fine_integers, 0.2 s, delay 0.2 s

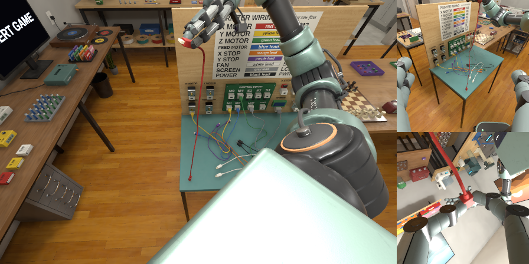R 378 -280 659, -11 93 -36, -87 8 48, 20, tips 0 -4 142, 12 19 148, -12 47 149. L 431 127 617, 0 -96 -29, -100 0 0, 126, tips 0 75 145, 12 -74 147, -12 -74 147. Base. Camera 109 -52 809, 45 -42 -78, -68 -73 0
37846,-27958,65905,-12204,18870,13886,1989,0,-364,14208,1151,1936,14836,-1152,4734,14944,43130,12744,61725,14237,-14208,10523,12610,0,7511,14546,1151,-7406,14654,-1152,-7406,14654,0,0,0

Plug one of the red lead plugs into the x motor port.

37851,-27957,65929,-12201,18878,13882,524,0,1560,13006,1151,-1387,13236,-1151,4735,14940,43110,12734,61733,14229,-14201,10529,12610,0,7515,14544,1152,-7409,14652,-1152,-7410,14652,-7,10,2
